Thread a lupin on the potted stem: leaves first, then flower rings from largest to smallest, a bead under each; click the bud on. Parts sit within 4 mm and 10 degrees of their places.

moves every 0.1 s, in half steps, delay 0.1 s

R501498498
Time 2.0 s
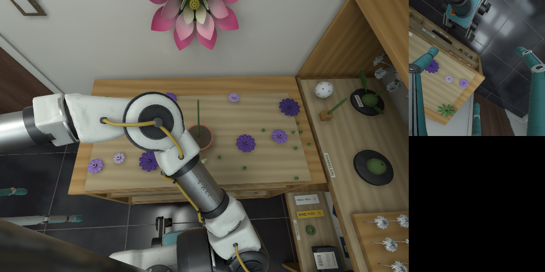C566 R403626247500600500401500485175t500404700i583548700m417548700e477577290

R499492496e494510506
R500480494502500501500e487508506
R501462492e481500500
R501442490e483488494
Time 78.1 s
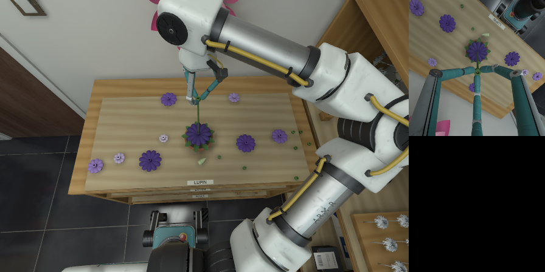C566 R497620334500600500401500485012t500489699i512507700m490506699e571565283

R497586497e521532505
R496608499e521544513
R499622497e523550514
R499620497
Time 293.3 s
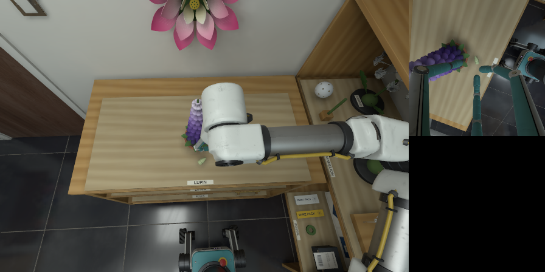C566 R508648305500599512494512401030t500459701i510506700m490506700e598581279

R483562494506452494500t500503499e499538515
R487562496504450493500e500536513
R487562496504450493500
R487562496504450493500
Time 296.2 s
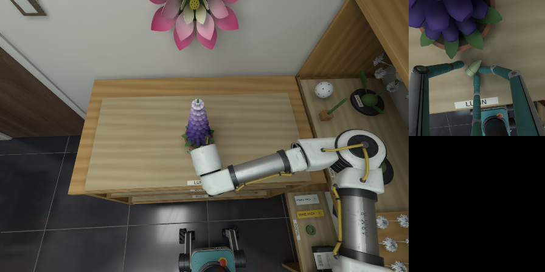C566 R502701306498597523580515442027t500462700i509505699m491505699e593609286

hold
hold
Rt500502501
hold
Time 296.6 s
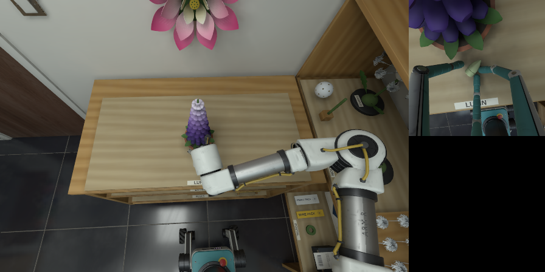C566 R502701306498597523580515442027t500462700i509505699m491505699e593609286

Rt500503501
Rt500504500
Rt500505500
Rt500505500
Rt500504500
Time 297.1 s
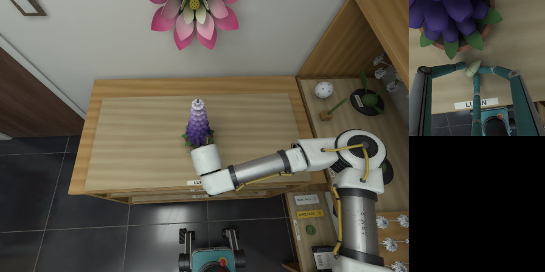C566 R502701306498597523580515442022t500469701i509505699m491505699e593609286

Rt500505500
Rt500505500
Rt500505500
Rt500505500
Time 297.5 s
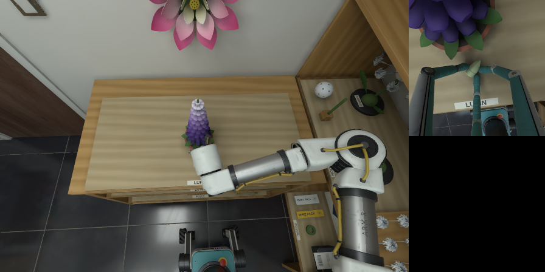C566 R502700306498597523580515442019t500474701i510506699m491505699e593609286

Rt500505500
Ri499498500
Ri499497500
R497492495i499496500m500499500
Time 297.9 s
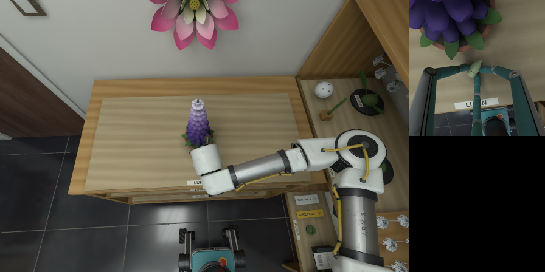C566 R502700306498597523580515442019t500476701i510507700m491506699e593609286

R499478491i498494499
R498454487505498497500m500498500
R498428482515496492500
R496408480525494487500
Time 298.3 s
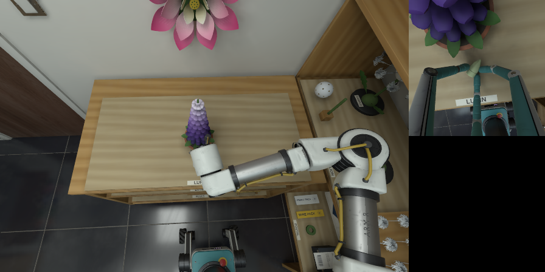C566 R503695305499597525581516443018t500475702i510505700m491505700e593606286

R496398480535492484500
R496394482541492480500e457414496
R495394484543490479500
R494392487544490477500
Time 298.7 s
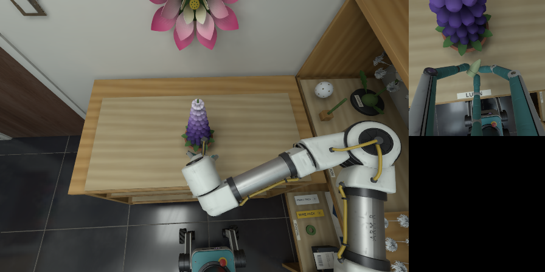C566 R503678304506589545585519450018t500475702i510505700m491505700e586593286

R494394487544490475500
R496394488542492474500
R496396488542492474500e427398467
R495396490542492474500e425370447
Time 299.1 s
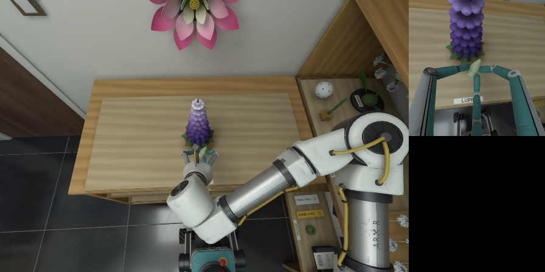C566 R503660304514575565590518460018t500475702i510505700m491505700e575579283

R495396490543492472500e415350425
R496396492542494470500e413348407
R495396496542496470500e417370407
R495398503540496469500e422386400
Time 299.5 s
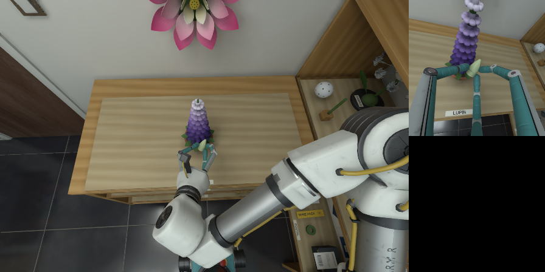C566 R502642304521554581594513467018t500475702i510505700m491505700e561555270

R494400511540496469500e431410409
R495402521540496469500e441434423
R492406531542498470500
R490418549540498469500
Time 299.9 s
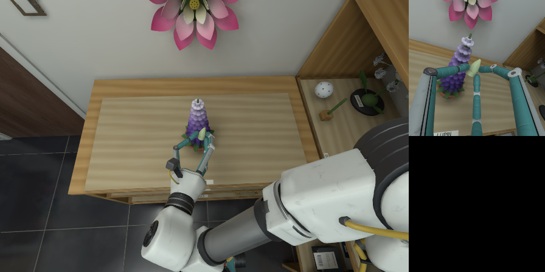C566 R502625307526530592596504471018t500475702i510505700m491505700e551543256

R488430566540498469500
R486448580540498469500
R484470592540500469500e437532513
R484488592535500472500e437544523
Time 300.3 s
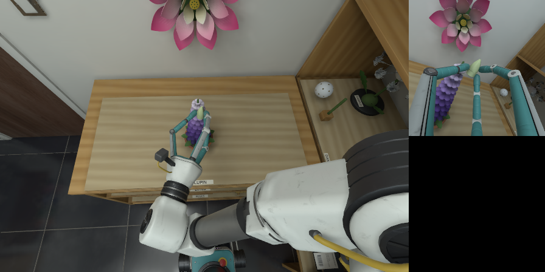C566 R501615318529508595596495472018t500475702i510505700m491505700e544542253

R485502582527500477500e449546527
R491506558518500485500
R494504530
hold
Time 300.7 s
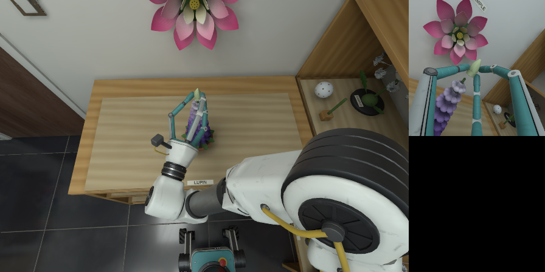C566 R499614331529491595595488470018t500475702i510505700m491505700e535548256

hold
hold
R498508499502498507500
R496518499504500512500
R498522499504500512500
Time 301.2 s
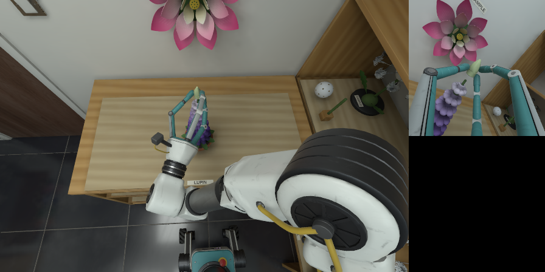C566 R499614332529490595595489470018t500475702i510505700m491505700e534550258

R496520499503500509500
R499516497
R499512497
R499508497
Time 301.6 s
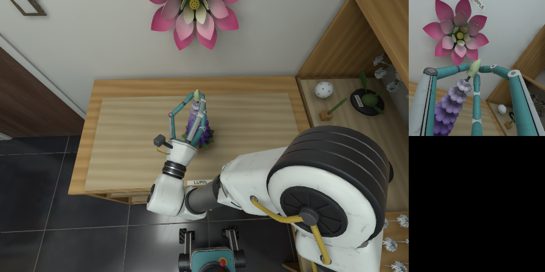C566 R499618332529490595595495470018t500475702i510505700m491505700e533552259

hold
hold
hold
hold
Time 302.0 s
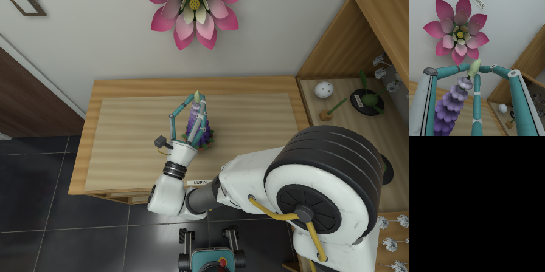C566 R499619332529490595595495470018t500475702i510505700m491506700e533553260

R497502497
R497508497
hold
hold
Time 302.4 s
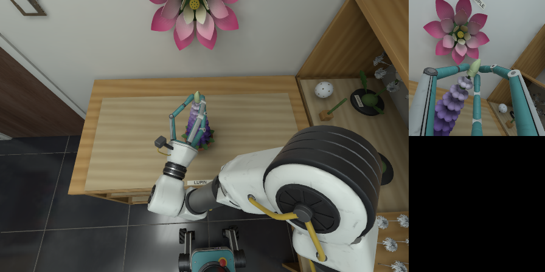C566 R499620332529490595595495470018t500475702i510505700m491506700e532553260

hold
hold
Rt500496500i499501499m499500500
Rt500497499i499502499
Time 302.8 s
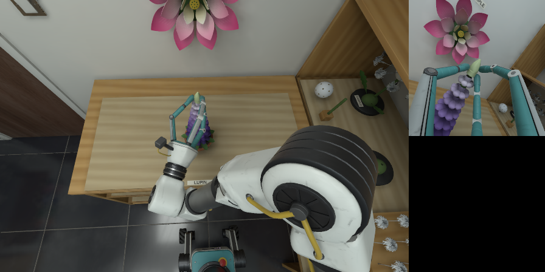C566 R499620332529490595595495470018t500475702i510505700m491506700e532554260

Ri499503499m498500500
Rt500496500i499501500m499499500
Rt500494500i500499500m500498499
Rt500494500
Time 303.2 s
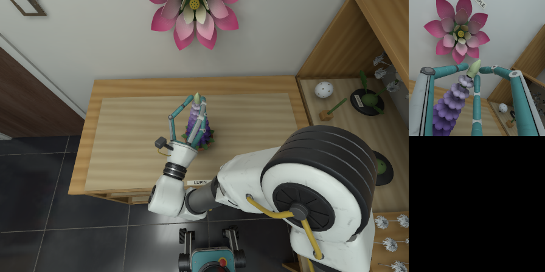C566 R499620332529490595595495470023t500471701i509508699m490506700e532554260

Rt500494500m502497499
Rt500494500i500499500
Rt500494500m503497500
Rt500494500
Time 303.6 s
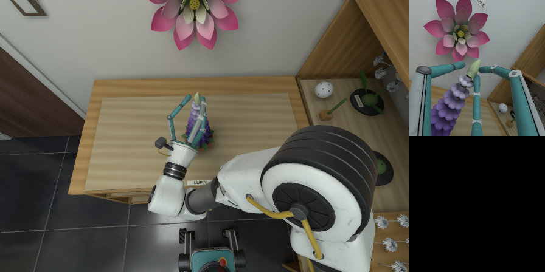C566 R499620332529490595595495470027t500463701i509506699m490505699e532554260

Rm502498500
Rm501499500
Rt500499500
Rm500499499
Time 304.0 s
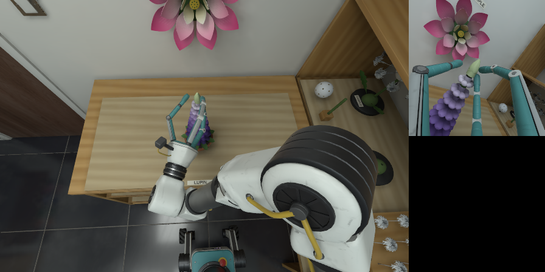C566 R499620332529490595595495470030t500458701i510506700m491505700e532554260

hold
R498498493m498500499
R501500485
R498500474497502501500m499499500
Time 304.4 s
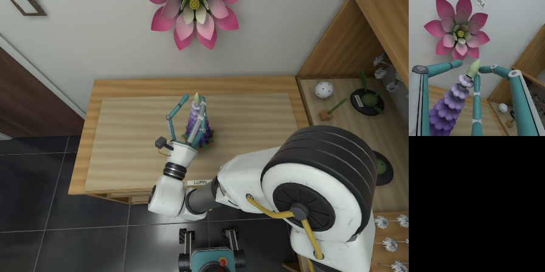C566 R499620331529490595595495470031t500458701i510506700m490506699e532554260

R494500466494504506500
R491494465485506512500t500502499m501500500
R487486468475510519500t500503499
R489478477468512525500t500504499
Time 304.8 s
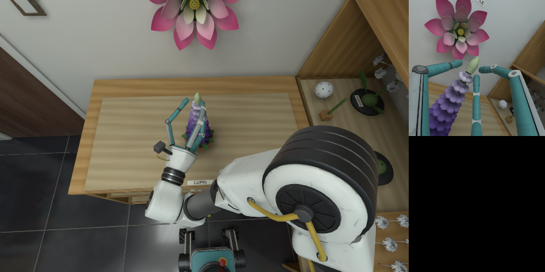C566 R498620327532495595595497468030t500459700i509506699m490505699e534552260

R490470486463514528500
R494466494463516530500e565468494
R496464499460516531500e558460479
R496464499460514531500e555464481
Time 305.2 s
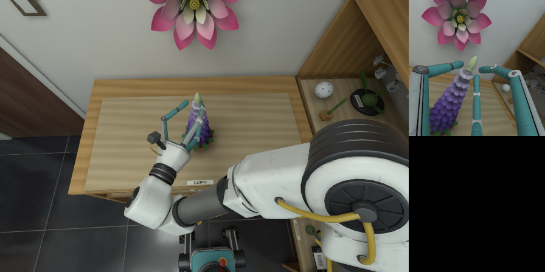C566 R498618325538520590592504460028t500462700i509506699m490505699e544547259

R496462499462514532500
R496464499463514530500
R499464504463514530500
R499464504461514529500
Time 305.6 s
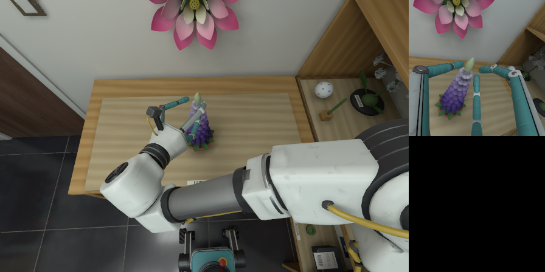C566 R498614324540545580587510451028t500462700i509506699m490505699e553544258

R498464506461514529500
R499464508461514529500
R501466511463516530500
R502468513462516532500
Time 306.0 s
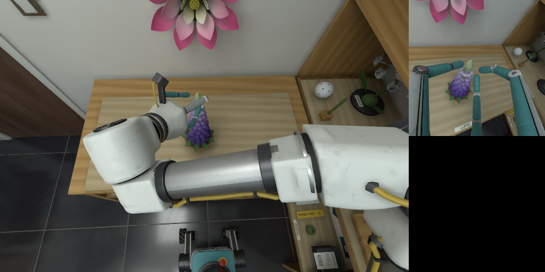C566 R497611324537565567582511443028t500462700i509506699m490505699e559544260

R501470517462516532500
R501474522462514532500e518522523
R500478525463514530500
R501482528463514530500
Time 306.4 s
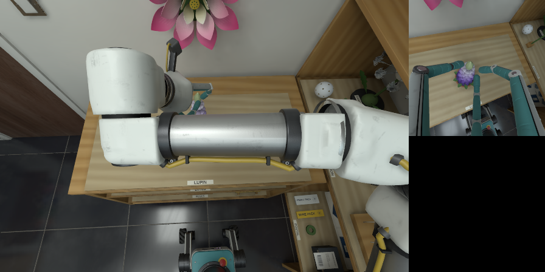C566 R497607326528585545573511433028t500462700i509506699m490505699e564548264

R503486528463514530500
R502490530461514529500
R504494531461514529500
R502496530463516530500
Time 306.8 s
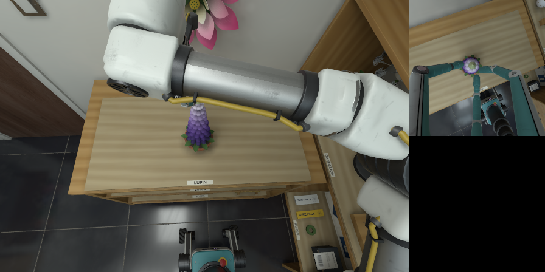C566 R497606330516596523566507425028t500462700i509506699m490505699e564554269

R502498530463516530500
R502500524468512525500
R501500515
R499500504491504508500
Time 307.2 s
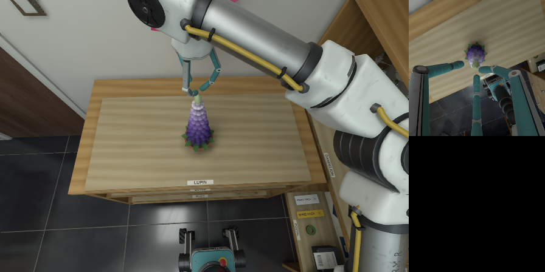C566 R497606333503600504559501420028t500462700i509506699m490505699e562559273

hold
hold
R499498497
hold
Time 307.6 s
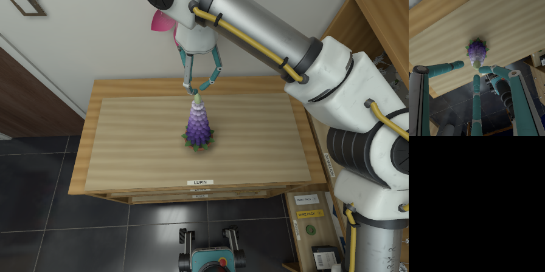C566 R497606334500600500558500419028t500462700i509506699m490505699e562561274

hold
R499510497t500514500i512506500m489507500e499502504
R497522497e505504504
R496532499
R496536499i503502500
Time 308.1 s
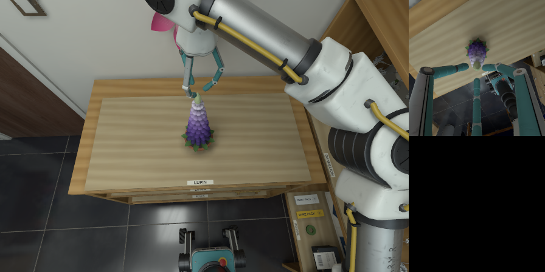C566 R497609334500600500558500419035t500475700i520511700m480512699e563561274

R498538499
R499536497
R499524497
hold
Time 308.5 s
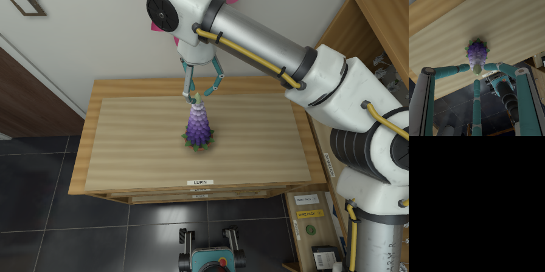C566 R497615334500600500558500419036t500476700i521512700m479512699e565563275

hold
R497500497
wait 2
Rt500505500i495498500m504498500
hold
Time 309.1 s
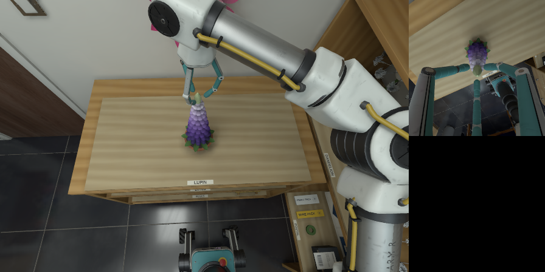C566 R497616334500600500558500419036t500476700i521512700m479512699e565563276

Rt500505500i496498500m504498500
Rt500505500i496497500m504498500
Rt500505500i496497500m504498500
Rt500505500i496497500m504498500
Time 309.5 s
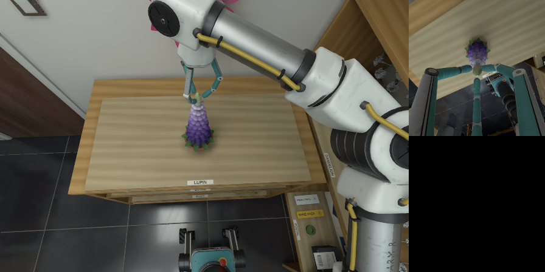C566 R497616334500600500558500419022t500483700i515509700m484510699e565563276

Rt500505500i496498500m504498500
Rt500505500i495498500m504497500
Rt500502500i499500500m499500500
Rt500507497i490494496m509494496
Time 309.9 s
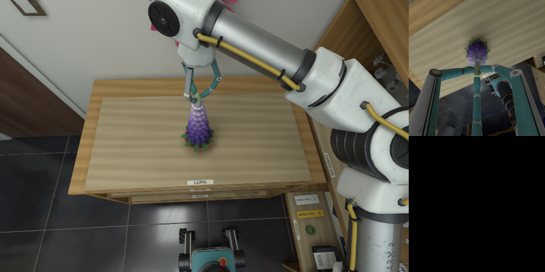C566 R497616334500600500558500419015t500488700i512507700m487508700e565563276

Rt500515494i481488491m519489492
Rt500520491i474484487m527485488
hold
hold
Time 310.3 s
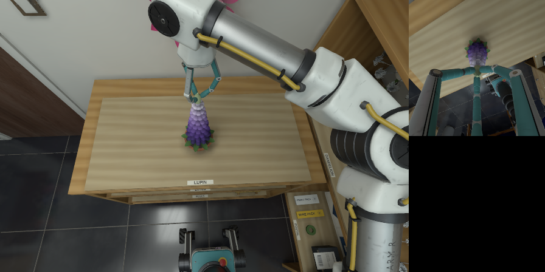C566 R497616334500600500558500419012t500490699i511506699m488507699e565563276

R499500497t500517493
R499504497i474485487
R499510497
R499514497
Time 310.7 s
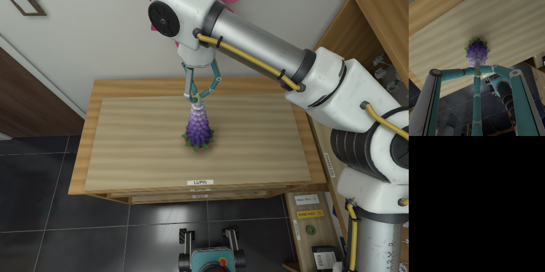C566 R497616334500600500558500419011t500491698i511506699m488507699e566563276

R499516497
R496520499t500517494i474487489m525486489
R496524499
R496528499
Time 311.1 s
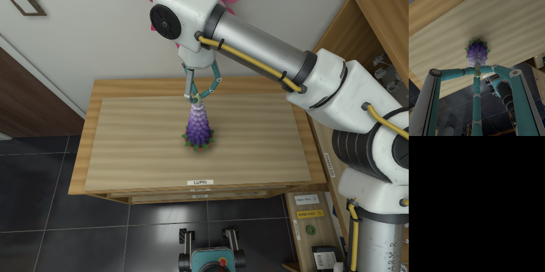C566 R497616334499600500558501418011t500490698i511506699m488507698e566564276

R496530499t500518493i475486488
Re503508505
hold
hold
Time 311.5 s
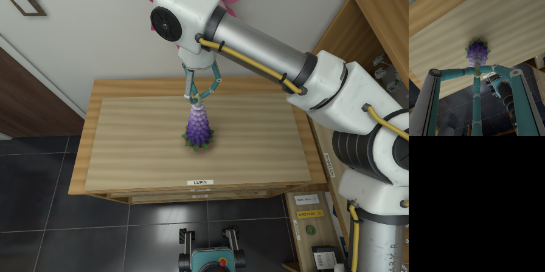C566 R497617334499600501558501418011t500490698i511506698m488507698e566564276

hold
hold
R496520499t500514496i481490493m518489493
R496512499t500510497i485492495m514492495
R496504499t500507499i488494497m510494497
